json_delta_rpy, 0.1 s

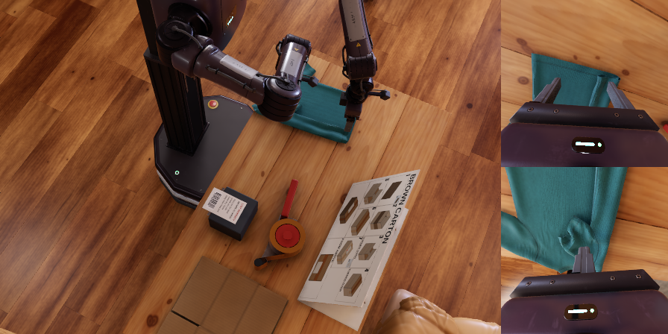R 314 -12 61, 0 0 -100, 20 -98 0, 0. L 536 20 52, 0 0 -100, 20 -98 0, 90. Base. Camera 585 -955 1624, -16 39 -91, 92 39 0

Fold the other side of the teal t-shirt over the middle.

{"right": {"position": {"x": 0.0, "y": 0.3, "z": 0.0}}, "base": {"forward": 0.0, "left": 0.0, "turn_left": 2.8}}
